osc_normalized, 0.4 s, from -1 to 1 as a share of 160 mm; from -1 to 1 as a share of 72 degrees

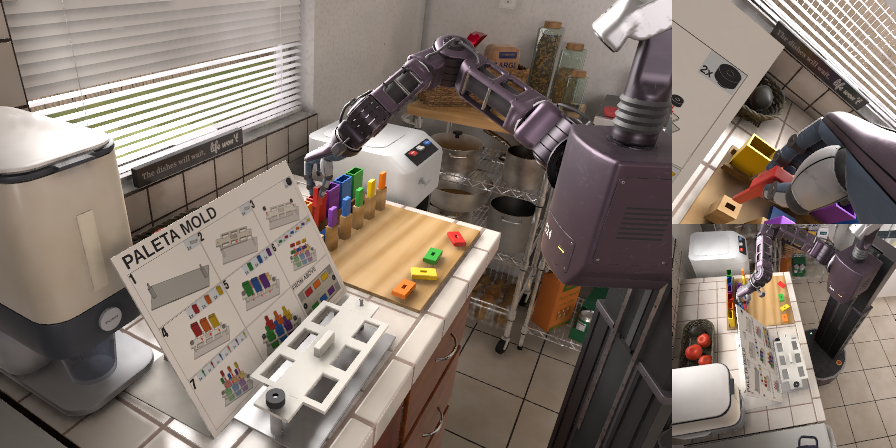R 531 -240 185, 4 3 -100, 82 -57 2, 7, tips 13 29 105, 20 47 106, 5 49 105, -9 36 47, -18 36 43. Base. Camera 473 739 643, 2 -88 -48, -100 -4 3

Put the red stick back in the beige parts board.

[0.000, 0.000, -0.033, 0.002, -0.002, -0.002, 1.00, 0.000, 0.000, 0.000, 0.000, 0.000, 0.000, 0.000, 0.000, 0.000, 0.000, 0.000, 0.000, 0.000, 0.000, 0.000, 0.000, 0.000, 0.000]
